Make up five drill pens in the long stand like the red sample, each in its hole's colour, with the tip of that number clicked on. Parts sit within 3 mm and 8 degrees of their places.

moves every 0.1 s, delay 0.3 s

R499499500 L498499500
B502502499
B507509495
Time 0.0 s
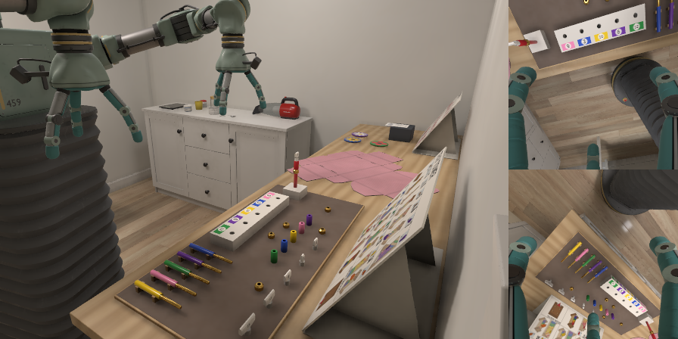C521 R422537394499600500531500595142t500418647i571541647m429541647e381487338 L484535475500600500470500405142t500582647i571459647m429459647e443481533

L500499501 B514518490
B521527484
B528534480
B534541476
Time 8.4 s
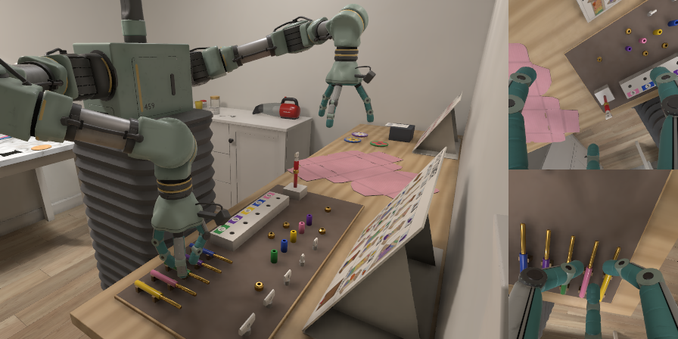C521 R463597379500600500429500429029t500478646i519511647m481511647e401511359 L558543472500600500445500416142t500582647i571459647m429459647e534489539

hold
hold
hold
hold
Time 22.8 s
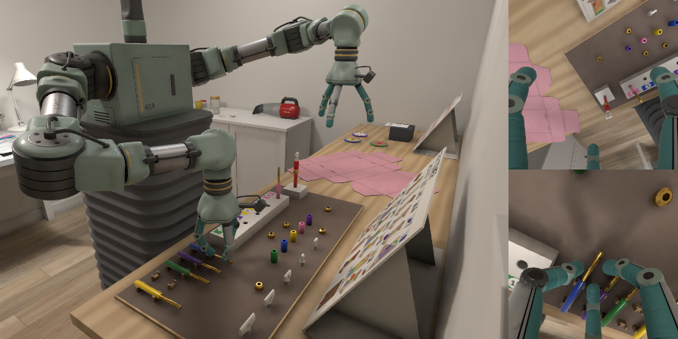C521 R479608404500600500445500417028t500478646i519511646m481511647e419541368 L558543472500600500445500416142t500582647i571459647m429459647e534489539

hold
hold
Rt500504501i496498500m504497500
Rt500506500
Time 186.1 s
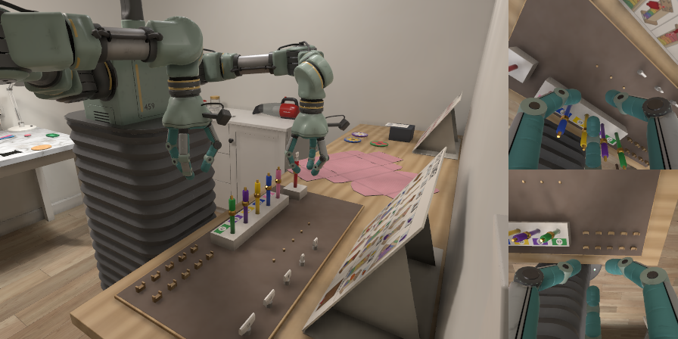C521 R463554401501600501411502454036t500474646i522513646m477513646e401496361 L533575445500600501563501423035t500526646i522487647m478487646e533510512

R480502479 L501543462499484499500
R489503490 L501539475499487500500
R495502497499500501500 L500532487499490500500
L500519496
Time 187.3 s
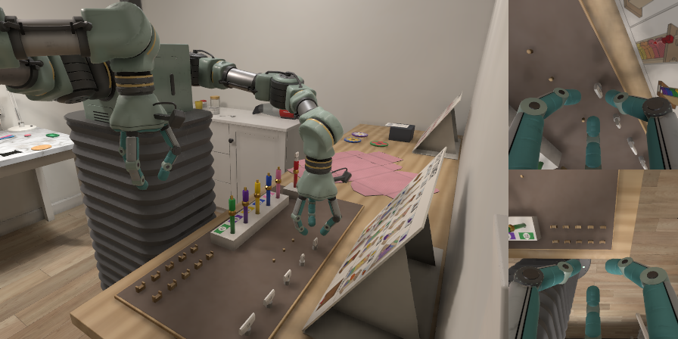C521 R449553386500600500411500454036t500474646i522513646m477513646e384497359 L534600420500600501584501446035t500526646i522487647m478487646e521527488

hold
R500499502
hold
hold
L499510500500498499500t500496500i495503500m504502500
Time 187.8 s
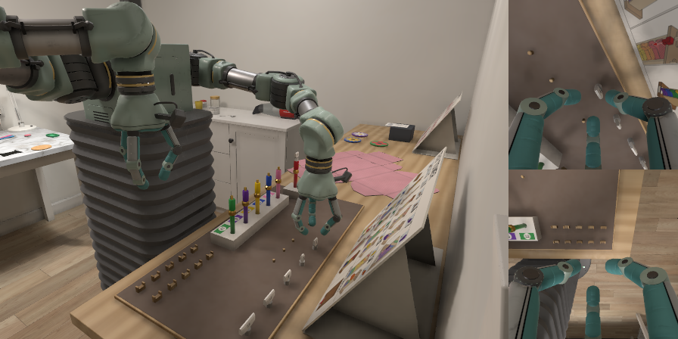C521 R450553386500600500411500454036t500474646i522513646m477513646e385497359 L534600421500600501584501446035t500526646i522487647m478487646e521527489

L499520498500496499500
L498524498500495499500t500496500m504502500
L499519500499496500500t500496500i495503499m504502500
L499511501t500496500i495503500m504502500
L500506502t500496500m504502500
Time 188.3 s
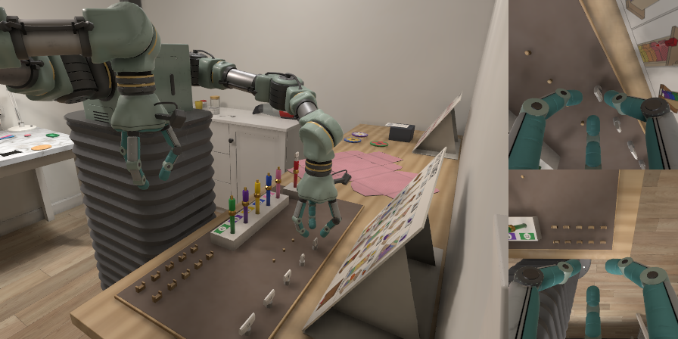C521 R450553386500600500411500454036t500474646i522513646m477513646e385497359 L534604420500600501586500448028t500522646i519489647m481489646e519531487

Lt500496500i496502500m504502500
Lt500496500i495503500m504503500
Lt500496500i495503500m504503500
Lt500496500i495503500m504503500
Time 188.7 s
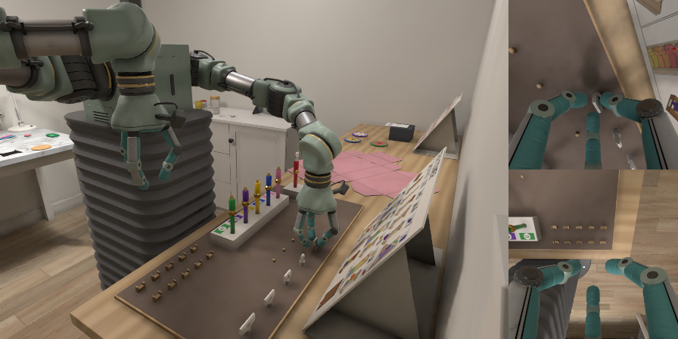C521 R450553386500600500411500454036t500474646i522513646m477513646e385497359 L534609420500600500587500451017t500517646i514492647m485491647e519533487

Lt500496501i495503500m504502500
Lt500501500i499501499m505503500
Lt500494497i491505495m508505496
L499497502t500487492i484510488m515509489
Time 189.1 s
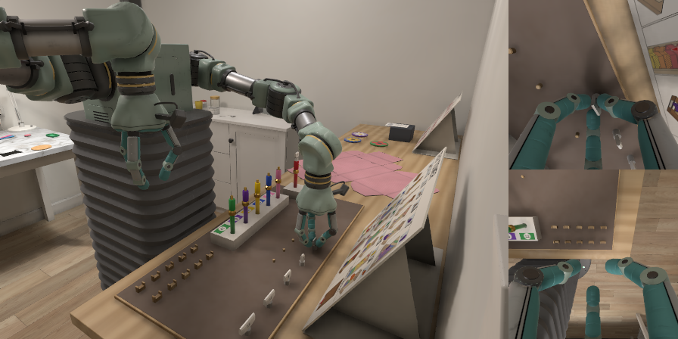C521 R450553386500600500411500454036t500474646i522513646m477513646e385497359 L534609420500600500587500451009t500514647i510494647m489494647e519533487

L499488502t500480489i479513484m519512484
L498476502i482512486m517511487
L492461505i482513487
L484452509500501500500i483513487m516511488
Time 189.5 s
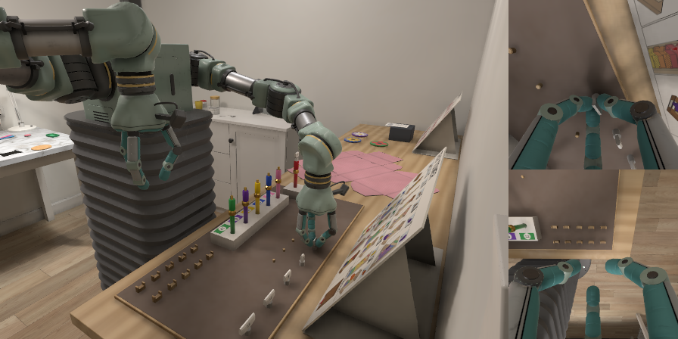C521 R450553386500600500411500454036t500474646i522513646m477513646e385497359 L534608420500600500587500451002t500513646i505496645m494496645e519532487

L473447515500501500500
L464448519500502500500
L456453522e513474520
L452458524500502500500i484514486m515512488e510478515
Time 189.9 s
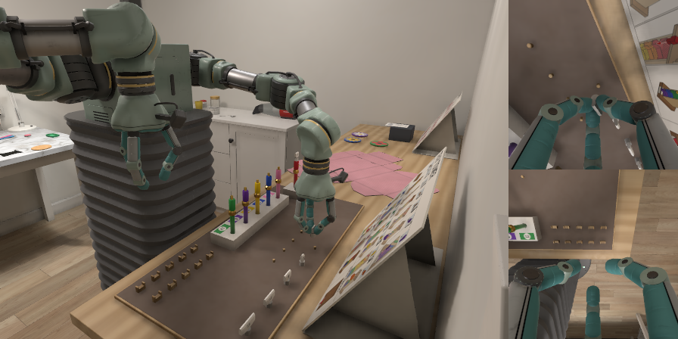C521 R450553386500600500411500454036t500474646i522513646m477513646e385497359 L531596421501600500587499450001t500512646i505496645m494496645e523523492

L448463526500502500500e507482513
L446465526e505484510
L445472527500502500500i485515487
L448478526
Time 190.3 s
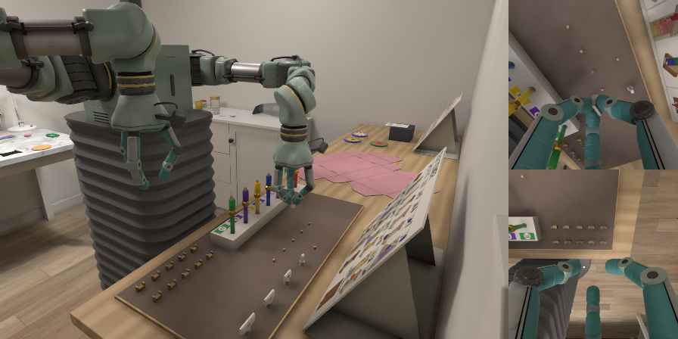C521 R450553386500600500411500454036t500474646i522513646m477513646e385497359 L516581428501600500586499448001t500512646i505496645m494496645e528514498

L457488522
L467497517
L481501511m514512489
hold
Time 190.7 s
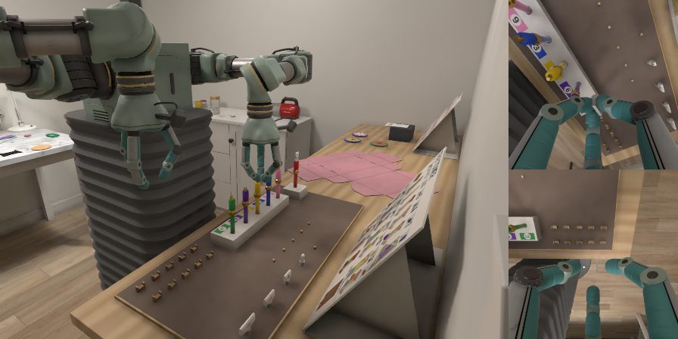C521 R450553386500600500411500454036t500474646i522513646m477513646e385497359 L498571437502600499585498447001t500512646i505496645m494496645e528510500

Lt500481489i486516488
hold
hold
L500505502499504500500
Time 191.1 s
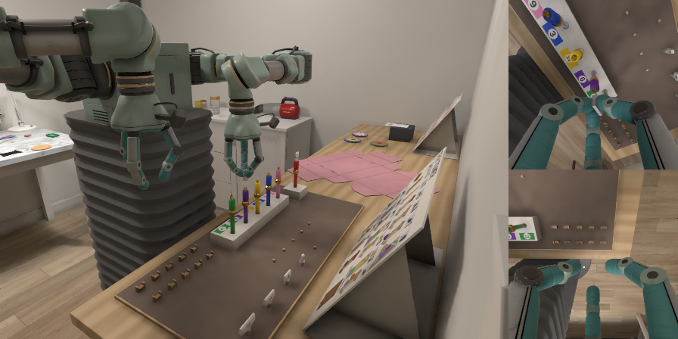C521 R450553386500600500411500454036t500474646i522513646m477513646e385497359 L491571440502600499585498447001t500512646i505496645m493496645e528511499

L500511502498506499500
L500513503498506499500i487516488m513513490
L500510502498503499500
L500507502
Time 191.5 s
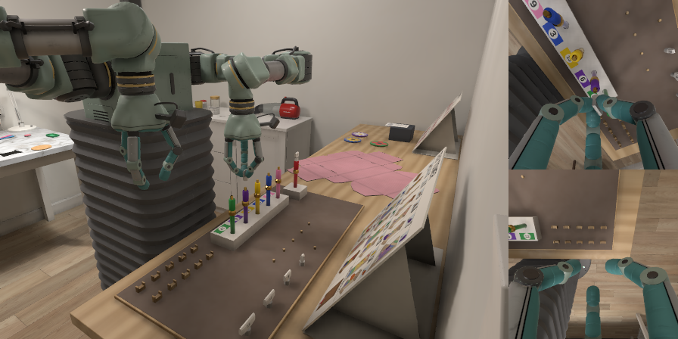C521 R450553386500600500411500454036t500474646i522513646m477513646e385497359 L491572440502600499583498445001t500512646i505497645m494496645e528512500

L500507502
L500508502
L500510502
L500513502
